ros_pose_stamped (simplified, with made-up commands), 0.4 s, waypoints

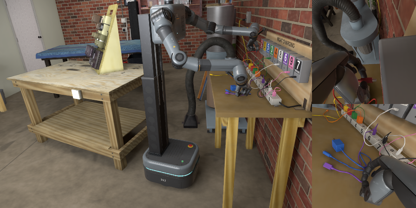R 554 -148 884, -30 16 -94, 60 80 -6, 0, tips 18 45 108, 25 57 109, 6 45 64, -14 43 56. L 616 569 1023, 40 -8 -91, 61 -72 33, 0, tips 17 -33 108, 25 -54 109, 6 -45 63, -14 -43 56. Base. Camera 655 -1567 1438, -40 83 -39, 91 41 -8
right_pose: {position: {x: 0.5535, y: -0.1485, z: 0.8836}, orientation: {x: -0.316, y: -0.933, z: -0.026, w: 0.170}}
right_gripper: {position: 0.0000}
right_thumb: {thumb_x: 0.0181, thumb_y: 0.0450, thumb_z: 0.1076}
right_index: {index_x: 0.0248, index_y: 0.0567, index_z: 0.1091}
right_middle: {middle_x: 0.0056, middle_y: 0.0449, middle_z: 0.0637}
right_ring: {ring_x: -0.0135, ring_y: 0.0426, ring_z: 0.0563}
left_pose: {position: {x: 0.6158, y: 0.5689, z: 1.0234}, orientation: {x: 0.912, y: 0.354, z: 0.175, w: 0.110}}
left_gripper: {position: 0.0000}
left_thumb: {thumb_x: 0.0170, thumb_y: -0.0332, thumb_z: 0.1078}
left_index: {index_x: 0.0246, index_y: -0.0541, index_z: 0.1089}
left_middle: {middle_x: 0.0056, middle_y: -0.0451, middle_z: 0.0632}
left_ring: {ring_x: -0.0135, ring_y: -0.0425, ring_z: 0.0564}
base: {forward: 0.0000, left: 0.0000, turn_left: 0.000}

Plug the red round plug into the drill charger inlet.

right_pose: {position: {x: 0.5533, y: -0.1488, z: 0.8837}, orientation: {x: -0.316, y: -0.933, z: -0.026, w: 0.170}}
right_gripper: {position: 0.0004}
right_thumb: {thumb_x: 0.0206, thumb_y: 0.0605, thumb_z: 0.0970}
right_index: {index_x: 0.0239, index_y: 0.0415, index_z: 0.0992}
right_middle: {middle_x: 0.0056, middle_y: 0.0449, middle_z: 0.0636}
right_ring: {ring_x: -0.0133, ring_y: 0.0419, ring_z: 0.0570}
left_pose: {position: {x: 0.6288, y: 0.5720, z: 1.0231}, orientation: {x: 0.912, y: 0.353, z: 0.177, w: 0.109}}
left_thumb: {thumb_x: 0.0180, thumb_y: -0.0402, thumb_z: 0.1048}
left_index: {index_x: 0.0236, index_y: -0.0481, index_z: 0.1059}
left_middle: {middle_x: 0.0056, middle_y: -0.0451, middle_z: 0.0631}
left_ring: {ring_x: -0.0134, ring_y: -0.0426, ring_z: 0.0563}
